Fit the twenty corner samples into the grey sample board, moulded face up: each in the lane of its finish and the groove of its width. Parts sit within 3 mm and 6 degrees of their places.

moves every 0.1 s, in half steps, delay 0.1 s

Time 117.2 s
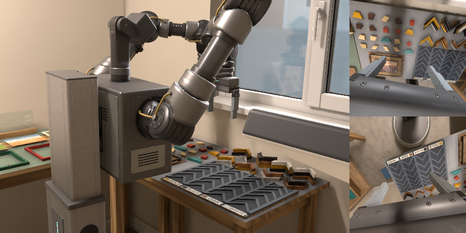C514 R540580587500600500443500582110e546490523 L534583695500600500557500418110e471510682

hold
B499500503
B498500509
B496500519
B493500530
L496500502 B490500540
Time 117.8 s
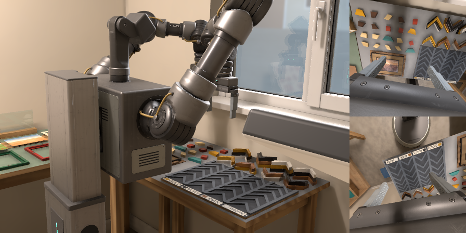C514 R538581589500600500440500580110e546490525 L528583698500600500559500420110e468510682

R496498502 B488500548
L494498501 B487499556
B485499564
R499500502 B483499569
B481499574
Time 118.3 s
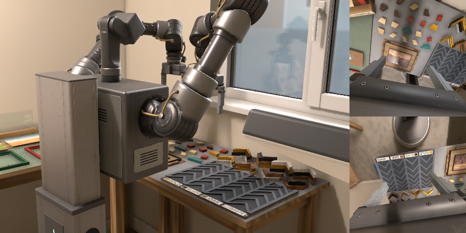C514 R526580603500600500426500567110e546490540 L495583707500600500574500433110e441510680

B481499579
L496498499 B480498582
B479498586
B479498587
B480498583
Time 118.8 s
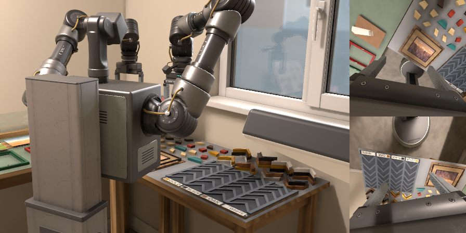C514 R504581617500600500410500543110e541490563 L443583708500600500590500457110e400510667

B480498582
B480498580
R501500498 B482498577
L501500498 B483498571
B484499564
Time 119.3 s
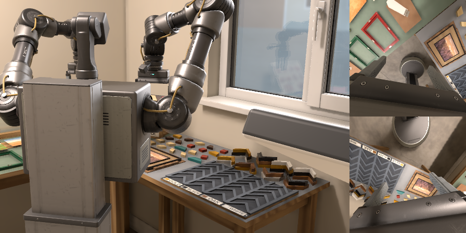C514 R478580625500600500401500515110e530490584 L394583694500600500599500485110e364510642

B486499557
R504500498 B488499550
L504498501 B490499543
B492499534
L502500501 B494499523
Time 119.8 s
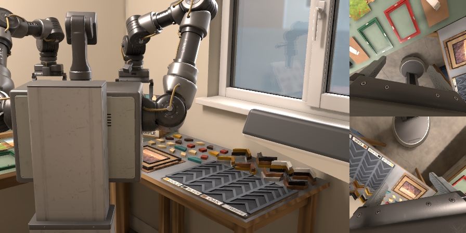C514 R461580625500600500400500496110e519490596 L366583678500600500600500503110e345510620

B497499514
R504500501 L506500502
hold
hold
hold
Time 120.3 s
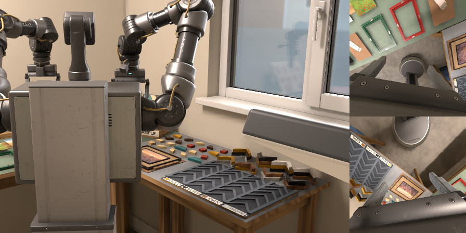C514 R459580625500600500400500493110e516490598 L362583675500600500600500507110e342510615

hold
hold
hold
L500500500
hold
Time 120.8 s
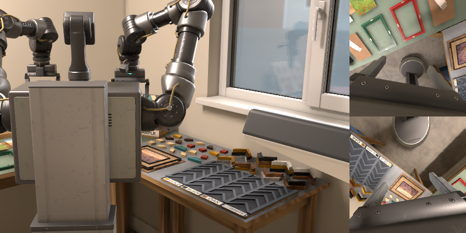C514 R459580625500600500400500493110e516490598 L362583675500600500600500507110e342510615

hold
B500500500
R500496500 L500496500
R500486500e500486500 L500486500e500486500
R500474500e500472500 L500474500e500472500
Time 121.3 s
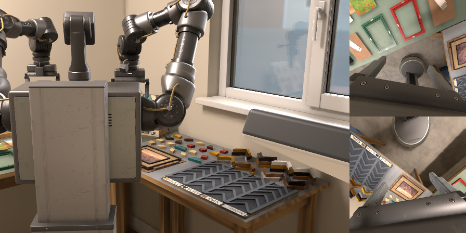C514 R459580625500600500400500493110e516490598 L362583675500600500600500507110e342510614

R501460498e499460502 L501460498e499460502
R501452498e501456498 L500452497e502456501
R500442500e502452494 L500442500e507450498
R500446500e501452496 L500446500e504450498
R500454500e500454500 L500452500e501454498
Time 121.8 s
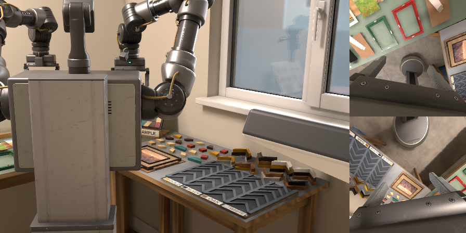C514 R459568625500600500400500493110e517481597 L362571675500600500600500507110e342501614

R500456500e500456500 L500456500e499456502
R500454500e500454500 L499454502e502454501
R500452500e500452500 L500454500e500454500
R500452500e500452500 L500452500e500452500
R500452500e500452500 L501452498e500452500
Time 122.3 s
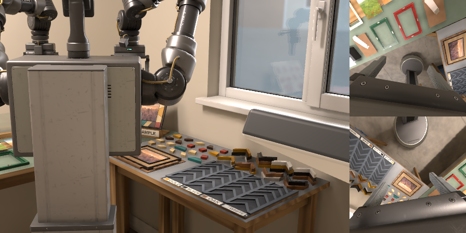C514 R459557625500600500400500493110e517469597 L362560675500600500600500507110e343489614

R500456500e499454502 L500456500e499454502
R500454500e500454500 L500454500e500454500
R500454500e500454500 L500454500e500454500
R498454499e500454500 L500454500e500454500
R500456497e500456500 L501456498e500456500
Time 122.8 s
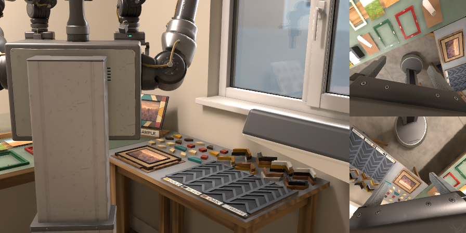C514 R459546626500600500400500493110e517458597 L362548675500600500600500507110e343478614

R501456498e500456500 L500456500e500456500
R500456500e500456500 L500456500e500456500
R500458500e499456502 L498458499e497456500
R500462500e499456504 L500460500e496458502
R500470500e500460507 L500468500e493462502
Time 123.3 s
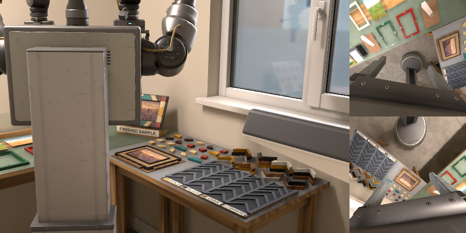C514 R459535625500600500400500493110e516447597 L362538675500600500600500507110e343467614

R500480500e498474506 L500482500e496476502
R500492500
hold
hold
hold
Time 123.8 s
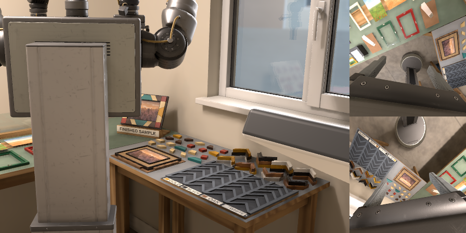C514 R459532625500600500400500493110e516441598 L362535675500600500600500507110e342462615

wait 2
R499502502500504503500
R498506509498508506500 L500498500
R498512516497516510500
R497518523495524516500
R497526530495534524500e554546544
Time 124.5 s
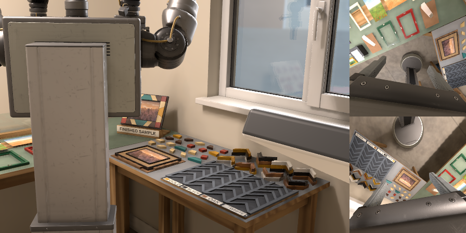C514 R458533627497600499400497498110e518443600 L362534675500600500600500507110e342462614

R498534539492544527500e567562554
R502540547490554530500e574576554
R507548553486564532500e581588549
R513556558480574535500e592602545
R524566561476582535500e596614536
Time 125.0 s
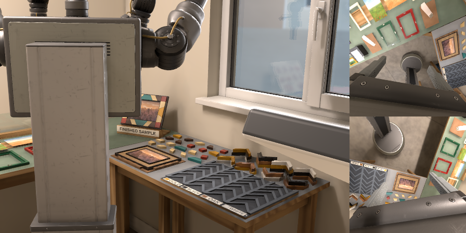C514 R458542637473596497410476538110e534459612 L362535675500600500600500507110e342462614

R538578562472590534500e597626524
R553592563467598533500e601634507
R571604559461606531500e600638488
R591616552458612528500e600640465
R611630539456618524500e595636444
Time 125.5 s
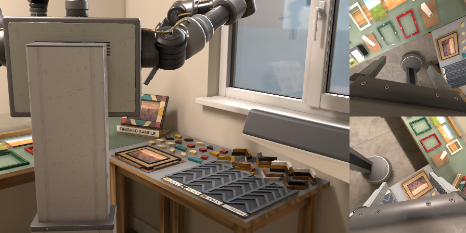C514 R468562652448585506473477593110e558489617 L362534675500600500600500507110e342461614

R630640521454622520500e588628424
R648644500453624515500e582612406
R662644475454622510500e571594393
R677644449458622506500e561572381
R683634426462616501500e549554374
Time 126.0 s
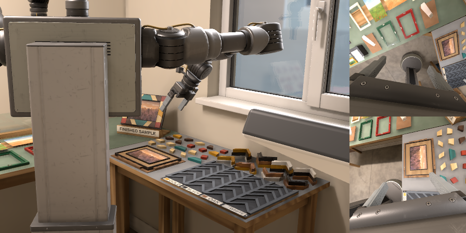C514 R501596656452583527569516571110e579519598 L362534675500600500600500507110e342461614

R684618404465612496500
R680600386469606491500
R672580374475598486500
R660562370478588483500
R643542372483578482500e507482412
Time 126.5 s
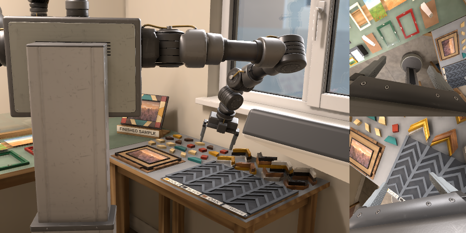C514 R546624633486593533596521481110e588527568 L362534675500600500600500507110e342461614

R625526382487568480500e505474428
R606512395490556480500
R582504412492544484500
R562500432494532488500
R540498455496520492500
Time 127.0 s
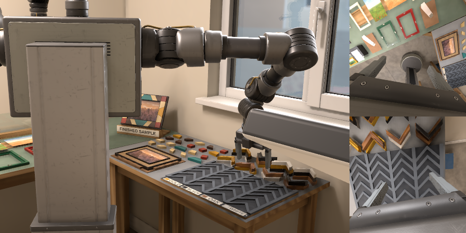C514 R575631605516596522572504431110e589521549 L362534675500600500600500507110e342462614

R519498479499510494500
hold
R500500500
hold
R500500500
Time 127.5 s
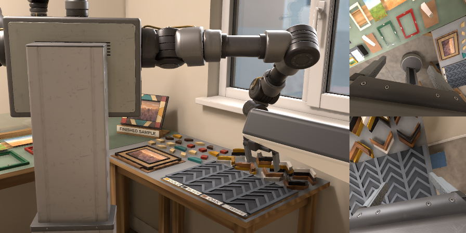C514 R581630599522596519565500424110e589520546 L362534675500600500600500507110e342462614

hold
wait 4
R503500502500500500485
R512500507
R531500519502500497500
R553498530505500494500
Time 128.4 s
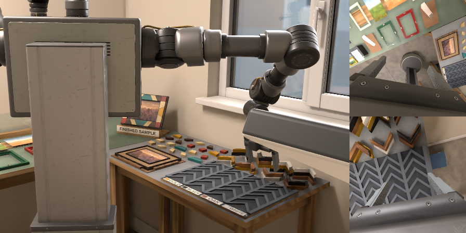C514 R582630599522596519565500424095e589520546 L362534675500600500600500507110e342462614

R574498541507500490500
R588500550507500490500
R594500552507500490500
R596500556510500490500
R599506558510500490500
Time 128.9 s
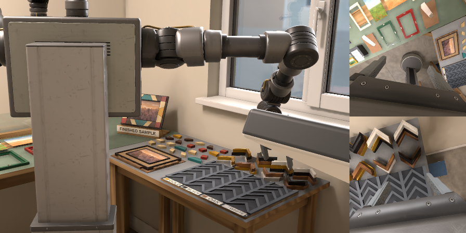C514 R599631610528593524566500424095e589521549 L362534675500600500600500507110e342462614

R597514557509500489500
R590524554507500490500
R574534549505500494500
R552540540
R537540528
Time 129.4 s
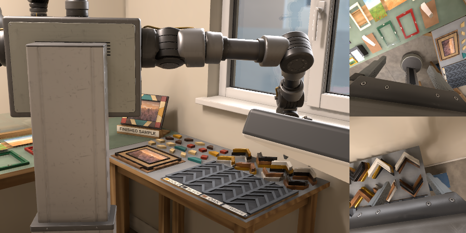C514 R622635623534589530566500424095e589526561 L362534675500600500600500507110e342461614

R522530517501500498500
R514520511
R506510505
hold
hold
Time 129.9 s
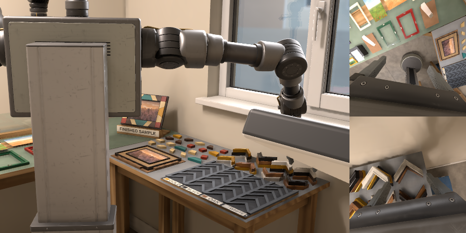C514 R628642628535589531566500425095e588531570 L362534675500600500600500507110e342461614

hold
R508512506
R516524512
R518530516
R515522514
R508514509
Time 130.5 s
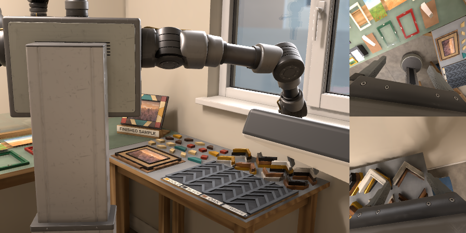C514 R630645630535589531566500425095e587535574 L362534675500600500600500507110e342461614

hold
hold
R500498497
hold
hold
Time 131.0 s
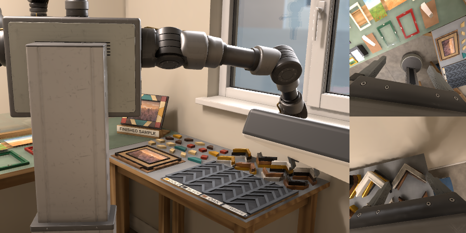C514 R631647631535588531566500424095e586536576 L362534675500600500600500507110e342461614

R500500500500498500460
R498498499500498500460
R498498499500500500460
R500498500500500500490
R500500500500500500490
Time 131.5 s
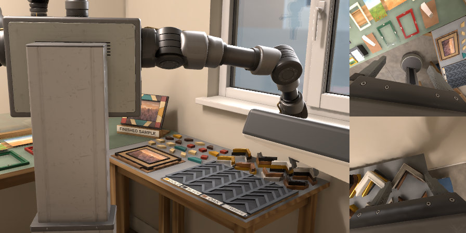C514 R631647631535589531566500425087e586536576 L362534675500600500600500507110e342462614

R500500500500500500490
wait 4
R494492495
R486486489
R474480478
R460480467
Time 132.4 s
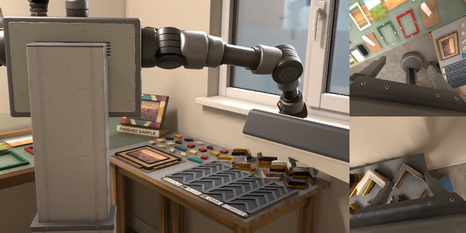C514 R630646630535589531566500425087e587535574 L362534675500600500600500507110e342461614

R442484451
R425490437
R414494432
R411498429
R411502429499500502500
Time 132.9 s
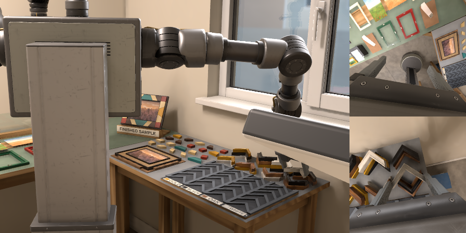C514 R615643618535588531566500425087e589527562 L362534675500600500600500507110e342462614

R414504432e501488466 Le498500499
R427508441
R443514456
R466522469
R483524487
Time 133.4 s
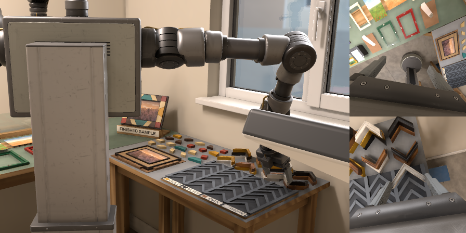C514 R596644602535589530566500425087e589525556 L362534675500600500600500507110e342461614

R494526495
R497522500
R500516500
R500510500
R500506500
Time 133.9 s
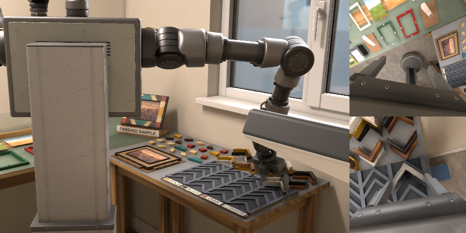C514 R594650600535589530566500425087e589528560 L362534675500600500600500507110e342461614

R500502500
hold
hold
R500502500
R500504500
R500508500
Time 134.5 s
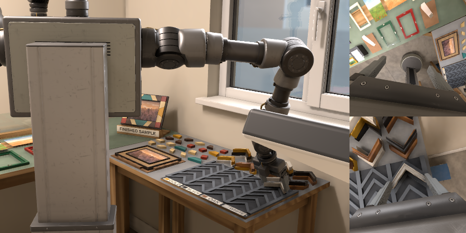C514 R594651600535589530566500425087e589528561 L362534675500600500600500507110e342461614

R500510500
R500510500
R501508498
hold
hold
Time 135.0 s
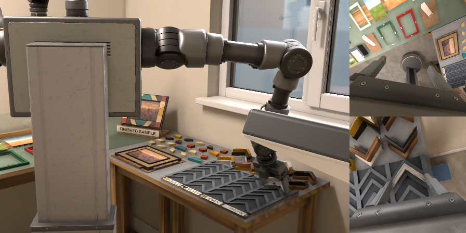C514 R594653601535589530566500425087e589530563 L362534675500600500600500507110e342461614

hold
R498500499500500500510
R498500499500500500508
hold
hold
hold
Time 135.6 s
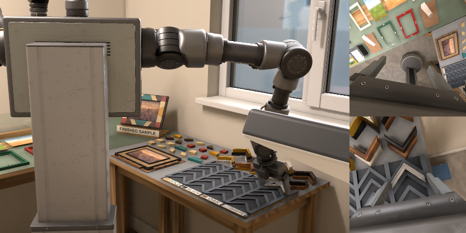C514 R594653600535589530566500425095e589530563 L362534675500600500600500507110e342461614

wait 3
R500484500
R499468502
R501456506
R503454515e504472475
R512458537
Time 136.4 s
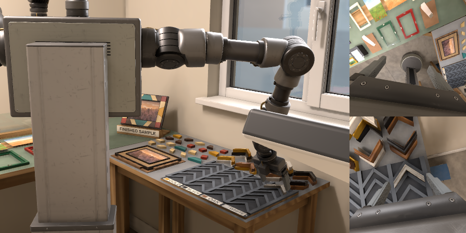C514 R594648601535589530566500425095e589527559 L362534675500600500600500507110e342461614

R520464563
R528476589500502500500
R534484607
R535492612
R535496612500502500500 L500500500
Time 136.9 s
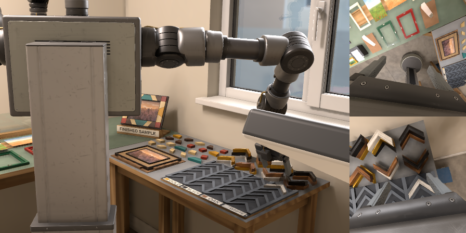C514 R599640617535589530565500424095e589526561 L362534675500600500600500507110e341461615

R533498611
R533500605501502498500
R526502585
R521504561
R515506537
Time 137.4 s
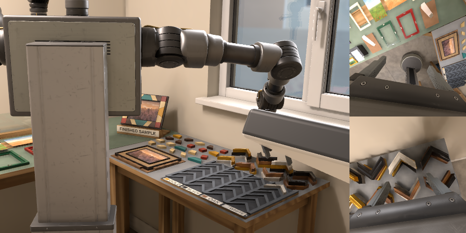C514 R607640643535589530564500424095e586533578 L362534675500600500600500507110e341461615

R511506518
R506506505
R503504502
hold
hold
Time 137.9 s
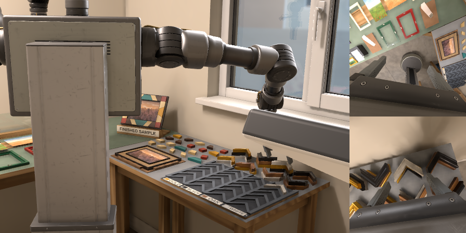C514 R610642648536588530564500423095e584536582 L362534675500600500600500507110e341461615

hold
R508512506500502500500
R517526511
R519530515
R516524512
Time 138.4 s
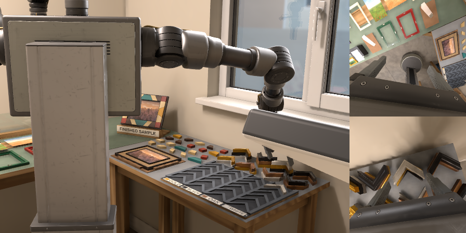C514 R612645650536588530564500423095e583538585 L362534675500600500600500507110e341461615

R510512507
R503504502
hold
hold
hold
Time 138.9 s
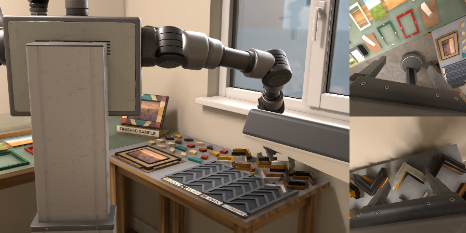C514 R614647651536588530564500423095e582540587 L362534675500600500600500507110e341461615

R500500500500500500460
R500500500500500500460
R500500500500500500460
R500500500500500500460
R498500499500500500490
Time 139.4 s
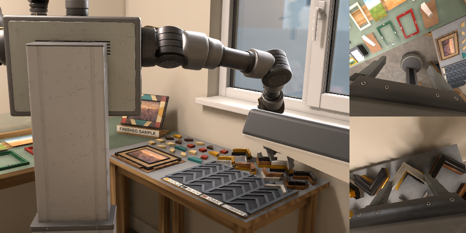C514 R614647651536588530564500423087e582540587 L362534675500600500600500507110e341461615

R498500499500500500490
R500500500500500500490
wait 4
R495492494
R488484486
R479480471
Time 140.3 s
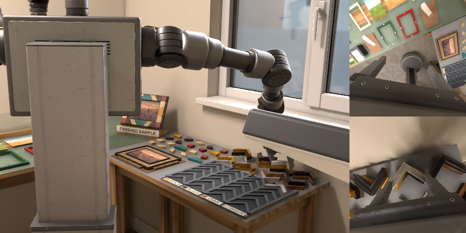C514 R613647651536588530564500423087e582540587 L362534675500600500600500507110e341461615

R471480455
R463484429
R455490408
R451496392499498502500
R451498390
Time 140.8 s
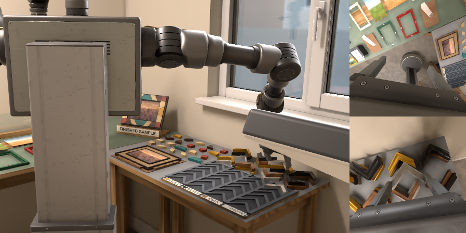C514 R606643638536588530564500423087e586533575 L362534675500600500600500507110e341461615

R452500388500498500500
R451500387500498500500
R452502388
R453502394499498502500e503476457
R459508408e500486470
